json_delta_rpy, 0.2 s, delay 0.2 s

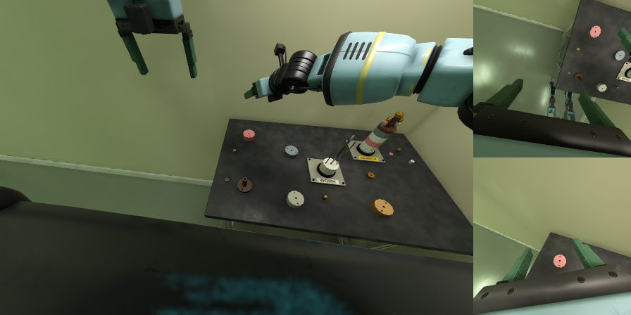R 669 4 252, 65 44 -63, 56 -83 -1, 80. L 484 218 395, 0 0 -100, 0 -100 0, 110. Base. Camera 126 11 555, 61 8 -79, 13 -99 0

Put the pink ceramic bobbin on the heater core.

{"right": {"position": {"x": 1.6, "y": 2.3, "z": -52.3}}}
